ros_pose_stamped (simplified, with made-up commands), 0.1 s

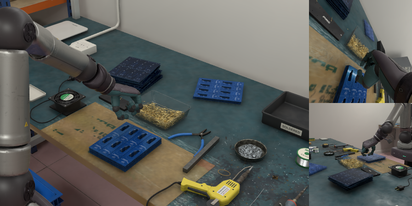R 538 84 49, -3 -37 -93, 99 -12 2, 4, tips 18 33 107, 18 61 108, 6 43 74, -10 40 65, -21 39 59. Base. Camera -263 -746 821, 63 57 -53, 67 -74 -1
pose: {position: {x: 0.5378, y: 0.0835, z: 0.0495}, orientation: {x: 0.737, y: 0.648, z: -0.137, w: 0.134}}
gripper: {position: 0.0041}
thumb: {thumb_x: 0.0178, thumb_y: 0.0331, thumb_z: 0.1066}
index: {index_x: 0.0182, index_y: 0.0612, index_z: 0.1082}
middle: {middle_x: 0.0065, middle_y: 0.0432, middle_z: 0.0741}
ring: {ring_x: -0.0098, ring_y: 0.0405, ring_z: 0.0652}
little: {little_x: -0.0211, little_y: 0.0391, little_z: 0.0594}
base: {forward: 0.0000, left: 0.0000, turn_left: 0.000}

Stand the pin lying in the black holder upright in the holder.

pose: {position: {x: 0.5582, y: 0.0766, z: 0.0759}, orientation: {x: 0.738, y: 0.621, z: -0.202, w: 0.169}}
gripper: {position: 0.0039}
thumb: {thumb_x: 0.0173, thumb_y: 0.0329, thumb_z: 0.1071}
index: {index_x: 0.0181, index_y: 0.0618, index_z: 0.1082}
middle: {middle_x: 0.0057, middle_y: 0.0431, middle_z: 0.0742}
ring: {ring_x: -0.0098, ring_y: 0.0405, ring_z: 0.0663}
little: {little_x: -0.0211, little_y: 0.0392, little_z: 0.0590}
base: {forward: -0.0002, left: 0.0000, turn_left: 0.000}
